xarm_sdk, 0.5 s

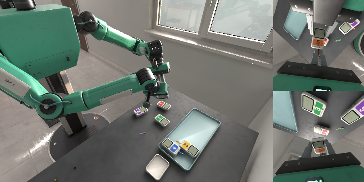R 593 337 103, 3 60 -80, -85 -40 -33, 44. L 549 395 121, 38 0 -92, -85 -40 -35, 5. Camera 902 -141 589, -57 53 -63, 70 72 -2
right.set_servo_cartesian([593.2, 336.5, 102.8, -157.4, 30.0, -53.2])
right.set_gripper_position(339)
left.set_servo_cartesian([549.4, 394.9, 121.3, -159.3, -9.0, -68.1])
left.set_gripper_position(40)

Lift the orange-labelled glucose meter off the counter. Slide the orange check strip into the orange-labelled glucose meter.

right.set_servo_cartesian([592.6, 337.3, 103.1, -157.3, 30.2, -53.2])
right.set_gripper_position(232)
left.set_servo_cartesian([552.3, 390.4, 120.6, -159.3, -9.2, -68.1])
left.set_gripper_position(0)
